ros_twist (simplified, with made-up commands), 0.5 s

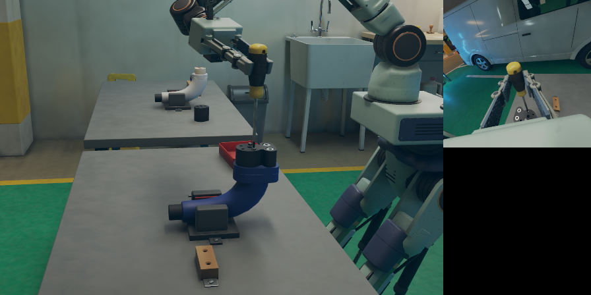R 483 315 337, -37 89 -26, 92 39 2, 32. Base. Camera 689 1253 476, -15 -94 -30, -99 15 2

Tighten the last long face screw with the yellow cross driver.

twist: {linear: {x: -0.006, y: -0.002, z: 0.000}, angular: {x: 0.01, y: 0.00, z: -0.64}}
gripper: {position: 0.000}
cmd_vel: {linear: {x: 0.000, y: 0.000}, angular: {z: 0.000}}
